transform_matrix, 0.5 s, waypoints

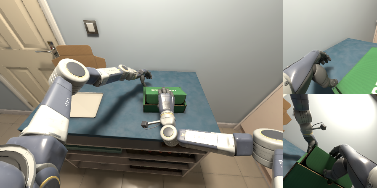R 583 12 977, 80 16 -58, 57 11 81, 47, tips 15 16 125, 21 78 126, 4 78 125, -12 79 122, -27 81 109. L 756 107 933, 14 -47 -87, -96 17 -24, 67, tips 14 -6 124, 21 -88 125, 4 -88 125, -13 -89 122, -27 -91 109. Base. Head 12 45. Camera 114 17 1463, 69 15 -71, 21 -98 0
right matrix: -0.188 0.572 0.799 0.583 0.982 0.106 0.156 0.012 0.005 0.814 -0.581 0.977; gripper: 0.047; thumb: 0.015 0.016 0.125; index: 0.021 0.078 0.126; middle: 0.004 0.078 0.125; ring: -0.012 0.079 0.122; little: -0.027 0.081 0.109
left matrix: -0.254 -0.958 0.136 0.756 -0.870 0.165 -0.465 0.107 0.423 -0.236 -0.875 0.933; gripper: 0.067; thumb: 0.014 -0.006 0.124; index: 0.021 -0.088 0.125; middle: 0.004 -0.088 0.125; ring: -0.013 -0.089 0.122; little: -0.027 -0.091 0.109
base: 0.000 0.000 0.000
head: 0.211 0.783

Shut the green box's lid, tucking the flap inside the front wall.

right matrix: -0.187 0.770 0.610 0.576 0.982 0.146 0.117 0.009 0.001 0.621 -0.784 0.973; gripper: 0.049; thumb: 0.015 0.015 0.125; index: 0.021 0.077 0.125; middle: 0.004 0.078 0.126; ring: -0.012 0.078 0.122
left matrix: -0.252 -0.958 0.137 0.755 -0.870 0.163 -0.465 0.106 0.423 -0.236 -0.875 0.933; gripper: 0.070; thumb: 0.017 -0.003 0.124
